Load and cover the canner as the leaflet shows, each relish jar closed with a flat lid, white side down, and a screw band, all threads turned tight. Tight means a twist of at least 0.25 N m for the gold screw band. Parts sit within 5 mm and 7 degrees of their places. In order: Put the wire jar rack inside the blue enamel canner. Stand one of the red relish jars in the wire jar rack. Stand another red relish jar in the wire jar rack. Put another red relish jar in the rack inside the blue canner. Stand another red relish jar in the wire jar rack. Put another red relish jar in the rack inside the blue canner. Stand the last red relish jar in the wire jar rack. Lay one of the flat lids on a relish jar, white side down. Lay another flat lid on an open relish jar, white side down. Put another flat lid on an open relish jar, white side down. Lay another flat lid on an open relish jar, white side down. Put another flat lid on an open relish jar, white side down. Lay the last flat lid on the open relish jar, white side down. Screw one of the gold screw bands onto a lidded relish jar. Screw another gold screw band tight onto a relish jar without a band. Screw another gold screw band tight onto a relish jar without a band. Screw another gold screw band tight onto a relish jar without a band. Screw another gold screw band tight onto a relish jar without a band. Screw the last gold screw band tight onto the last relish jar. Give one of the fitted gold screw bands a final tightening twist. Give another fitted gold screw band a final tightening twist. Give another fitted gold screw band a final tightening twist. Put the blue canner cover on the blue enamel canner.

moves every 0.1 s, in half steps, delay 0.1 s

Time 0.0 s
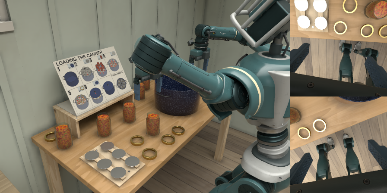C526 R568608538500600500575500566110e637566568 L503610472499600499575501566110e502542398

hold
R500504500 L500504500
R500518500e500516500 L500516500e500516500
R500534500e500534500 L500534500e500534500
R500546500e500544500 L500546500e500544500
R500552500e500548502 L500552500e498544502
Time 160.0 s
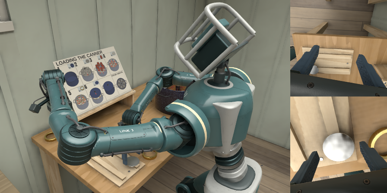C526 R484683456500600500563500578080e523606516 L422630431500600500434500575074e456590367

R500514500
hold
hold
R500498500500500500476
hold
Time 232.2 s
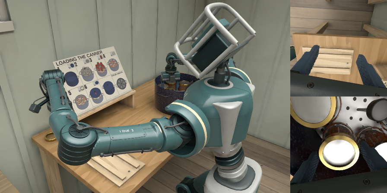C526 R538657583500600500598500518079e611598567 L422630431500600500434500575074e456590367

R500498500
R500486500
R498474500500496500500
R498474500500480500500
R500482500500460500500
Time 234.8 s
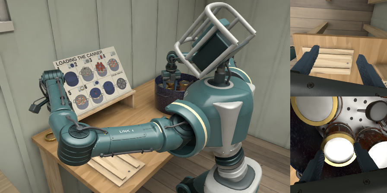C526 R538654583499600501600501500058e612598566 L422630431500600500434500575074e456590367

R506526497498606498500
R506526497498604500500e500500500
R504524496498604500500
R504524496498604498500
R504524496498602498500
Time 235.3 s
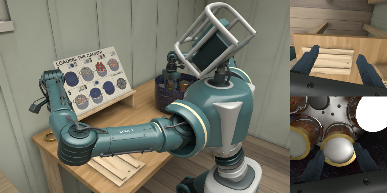C526 R539655583500600500555500416058e612597566 L422630431500600500434500575074e456590367

R504524496500604500500
R504524496500604500500
R502524496498604498500e498496500
R502524496498604498500
R502522496500604498500
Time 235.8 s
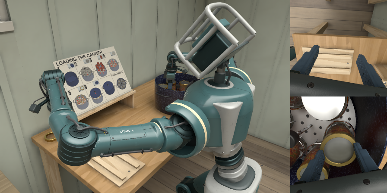C526 R539655583499600500461500408058e612596566 L422630431500600500434500575074e456590367

R502522496500604498500
R502522498498604498500
R502522498498602498500
R500522498500602498500e500500500
R500522498500604498500e498496500
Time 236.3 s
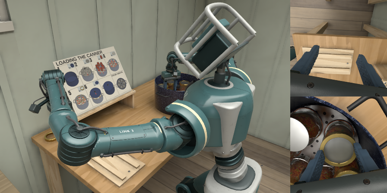C526 R538655582499600501404500471058e612597566 L422630431500600500434500575074e456590367

R500520498498604500500e500500500
R502520500498602500500e500502500
R502520500498604500500
R502520500500604500500
R502520500500604500500
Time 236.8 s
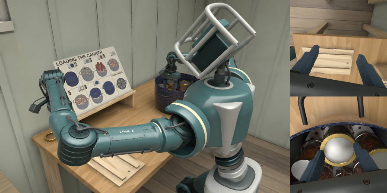C526 R538655582499600501423499564058e612596566 L422630431500600500434500575074e456590367

R502520500500602500500
R502520502500598500500e500498500
R502520500500560498500
R504518500500522498500
hold
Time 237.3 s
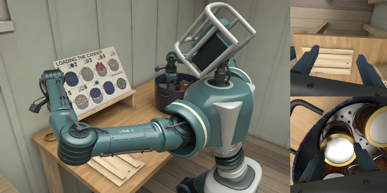C526 R538655583500600501487499599058e611595566 L422630431500600500434500575074e456590367

hold
R504506500
R504494500500498498500
R502486500500482500500
R498484498500460500500
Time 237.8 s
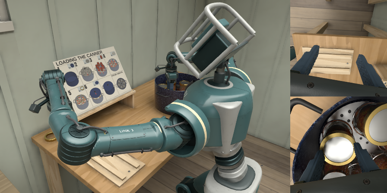C526 R538655583500600500485500599058e612595566 L422630432500600500434500575074e456590367

R498492498500432500500
R498498500500410500500
R500500500500400500500
R500500500500398500500e500500500
R500500500500398500500
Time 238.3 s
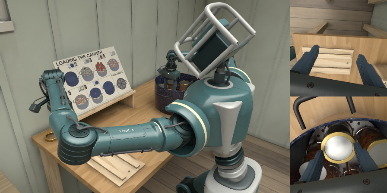C526 R538653582500600500415500553058e612596566 L422630431500600500434500575074e456590367

R500500500500398500500
R502500500498398500500
R502500500498400500500e500500500
R500502500500398500500
R498500500500398500500
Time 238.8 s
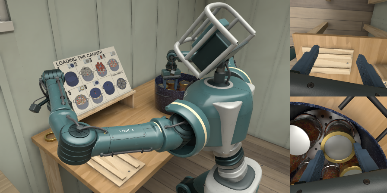C526 R538653582500600500408500460058e612596566 L422630431500600500434500575074e456590367

R500500500500398500500
R500500502500400502500e500498500
R502502502498398500500
R500500502500398500500
R498500502500400500500
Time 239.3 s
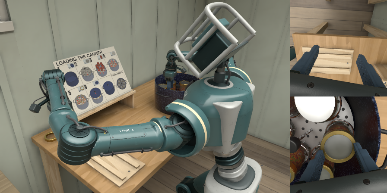C526 R538653583500600500482500402058e612597566 L422630431500600500434500575074e456589367

R500500502500406500500
R500500502500440500500
R500500500500480500500
hold
hold
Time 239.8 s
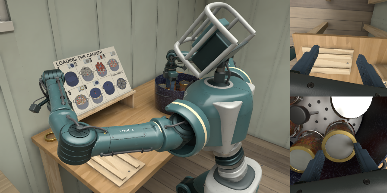C526 R538653583500600500528500404058e612597567 L422630431500600500434500575074e456589367

R504514498e504494498
R506526497500504500500e506500499
R506528499500516500500
R504528500500534500500
R506536501498560498500
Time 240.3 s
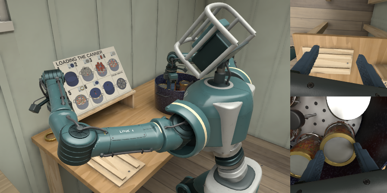C526 R539655582499600500515500401058e613597566 L422630431500600501434499575074e456590367

R506542501498582498500
R506544501498598498500
R506546501498606498500
R506546501498608498500e500502500
R506546501498608498500
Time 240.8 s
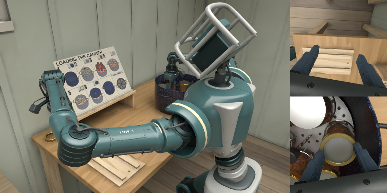C526 R539656582498600501440500420058e613598566 L422630431500600501434499575074e456590367

R506546501496608498500
R504546500496604498500
R504544500496606498500
R504544500498606498500
R504544500498606500500e502504500
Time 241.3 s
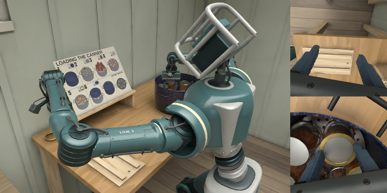C526 R538656582500600501402499518058e612597566 L422630431500600501434499575074e456590367

R504544500498606500500
R504544502498606500500
R506544503498602500500
R506544505498578500500
R506544503500552498500
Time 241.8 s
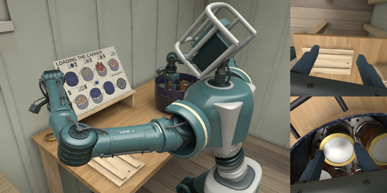C526 R538656582499600500452500588058e612597566 L422630431500600501434499575074e456590367

R506544503500540498500
R506544503500536498500
R506544505500536498500
R508544505500536498500
R508544505500524498500
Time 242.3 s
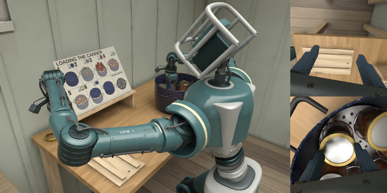C526 R538656582499600500481500598058e611597567 L422630431500600501434499575074e456590367

hold
R500504504500500500500
hold
hold
hold
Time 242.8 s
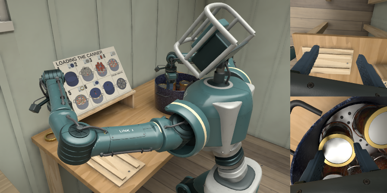C526 R538656583499600500486500599058e612597566 L422630432500600500434500575074e456590367

hold
R500484500
R502460500498498500500
R504432502500492500500
R508420503500482500500
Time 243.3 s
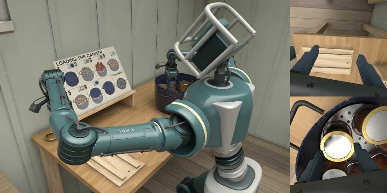C526 R538647583499600500483500599058e612595566 L422630432500600500434500575074e456590367

R516432504500462500500
R528452505500440498500
R535462508500424498500
R537468510500418498500e525492493
R531476507500432498500
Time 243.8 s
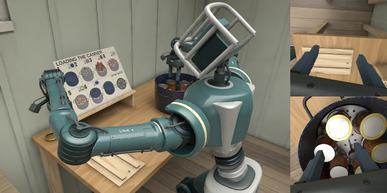C526 R546633585500600500432500573058e617592565 L422630432500600500434500575074e456590367

R522484504500454498500
R510492503500476500500
R502500502500492500500
R500502500
hold
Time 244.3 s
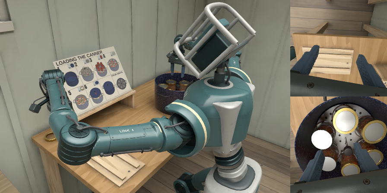C526 R549631585500600500417500556058e619592564 L422630431500600500434500575074e456590367

B501500500
B509496500
B522490500
B535485500
B542483500
B539484500
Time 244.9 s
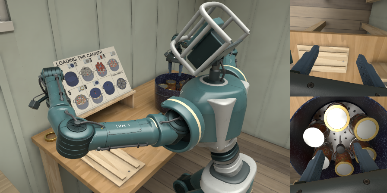C526 R545631594500600500417500556058e614592573 L417630440500600500434499575074e452590375

B529488499
B514494499
hold
hold
hold
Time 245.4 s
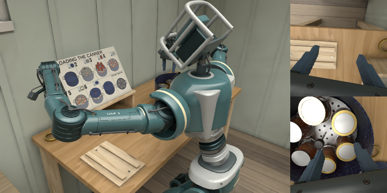C526 R538631606500600500417501556058e608592585 L411630452500600500434500575074e446590388

hold
hold
hold
L488506515498512502500
L476514534496526504516
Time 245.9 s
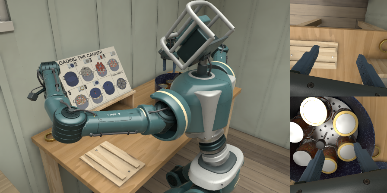C526 R538631606500600500417500556058e608592584 L410631453499600500437500578074e445589389

L460522558495544508500
L444528577495560512500
L434534590494568516500
L432536597496574518500e479498590
L431536599500574518500e485500587
